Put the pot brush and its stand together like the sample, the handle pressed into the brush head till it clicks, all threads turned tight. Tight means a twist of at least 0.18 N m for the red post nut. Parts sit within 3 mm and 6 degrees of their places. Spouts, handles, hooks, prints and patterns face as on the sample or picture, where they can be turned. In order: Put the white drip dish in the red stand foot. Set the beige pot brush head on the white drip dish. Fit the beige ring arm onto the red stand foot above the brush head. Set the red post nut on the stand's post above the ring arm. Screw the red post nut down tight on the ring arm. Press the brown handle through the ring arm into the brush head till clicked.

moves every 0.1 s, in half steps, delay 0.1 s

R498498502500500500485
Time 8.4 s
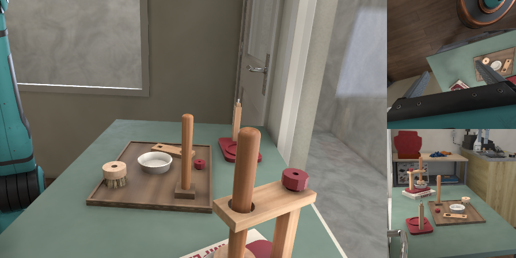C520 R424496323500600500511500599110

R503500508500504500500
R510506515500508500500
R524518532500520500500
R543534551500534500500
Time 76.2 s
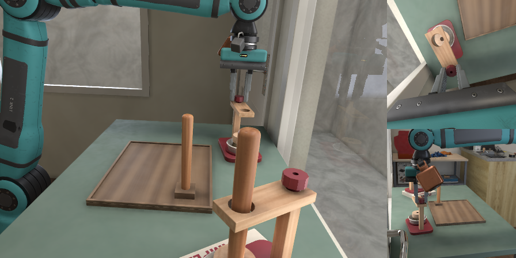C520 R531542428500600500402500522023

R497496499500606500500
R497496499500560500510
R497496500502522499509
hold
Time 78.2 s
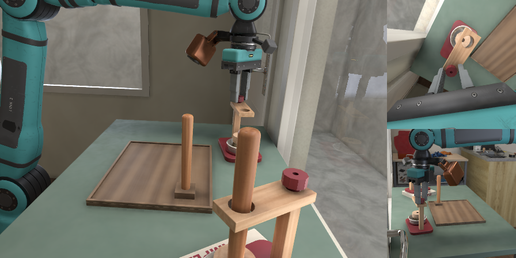C520 R531542428501600501438501421032

R498498501498440501500
R498498501
R498498501500494500489
hold
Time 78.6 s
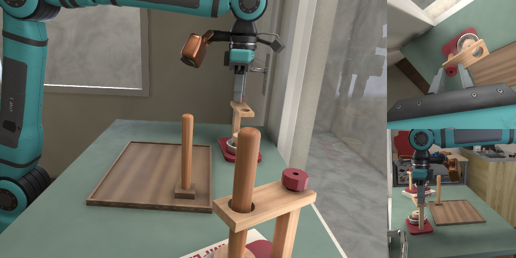C520 R531542428500600500470500405032

hold
hold
R498498501500500500494
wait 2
R498498501500516500500
R498498501500532500500
R498498501500548500500
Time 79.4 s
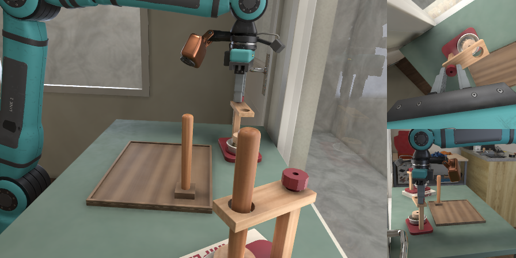C520 R531542428500600500469500405025

R498498501500552500500
R498498501500554500500
R497498499500552500500
R497498499500542500500
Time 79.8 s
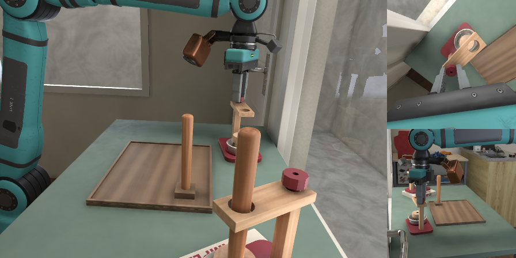C520 R531542428500600500445500416025

R497498500500532500500
R497498500500522500500
R497498500500520500500
R497498500500518500500
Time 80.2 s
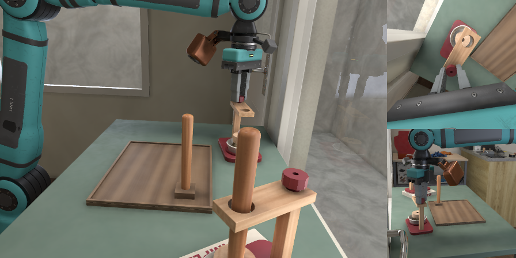C520 R531542428500600500429500429025

R497498500500520500500
R499498499500528500500
R498498499500538500500
R498498499500548500500
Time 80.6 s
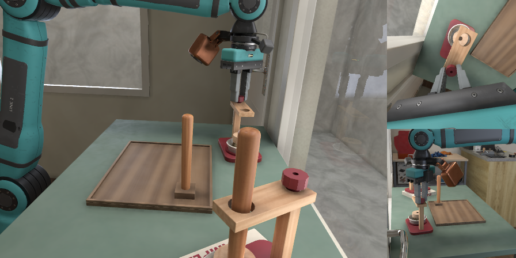C520 R531542428500600500422500438025

R498498499500550500500
R498498499500542500500
R498498499500532500500
R498498499500524500500
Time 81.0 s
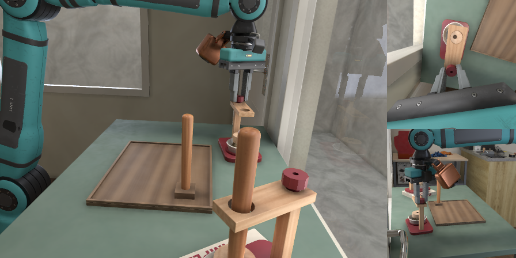C520 R531542428500600500409500460025

R498498499500520500500
R498498499500518500500
R498498499500518500500
R498498499500518500500
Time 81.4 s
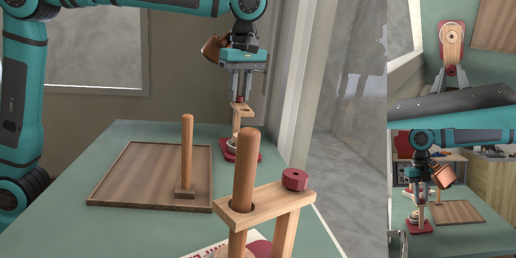C520 R531542428500600500404500471025

R498498499500518500500
R498498500500518500500
R498498500500516500500
R498498500500516500500
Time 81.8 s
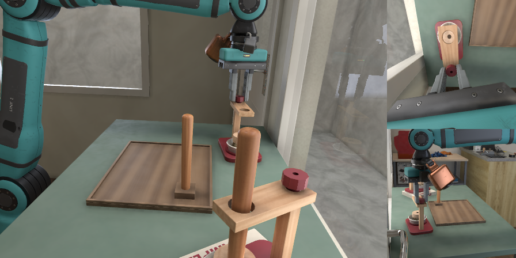C520 R531542428500600500402500481025

R498498500500520500500
R498498500500530500500
R498498500500540500500
R498498500500548500500
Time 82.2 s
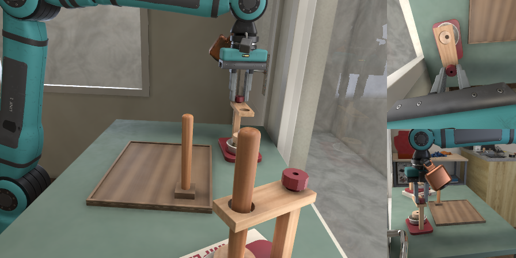C520 R531542428500600500400500492025

R498498500500552500500
R498498500500552500500
R498498498500550500500
R498498498500542500500
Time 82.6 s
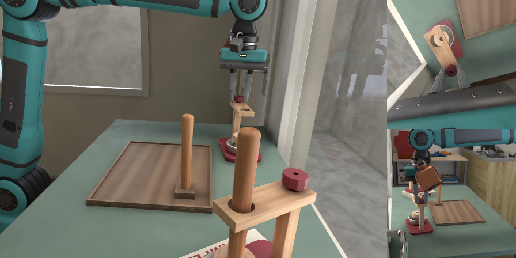C520 R531542428500600500402500519025

R498498499500532500500
R497498499500524500500
R497498499500520500500
R497498499500518500500
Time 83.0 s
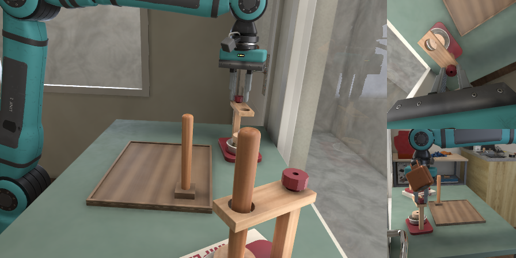C520 R531542428500600500408500538025

R497496499500518500500
R497496499500528500500
R497496499500538500500
R497496499500548500500
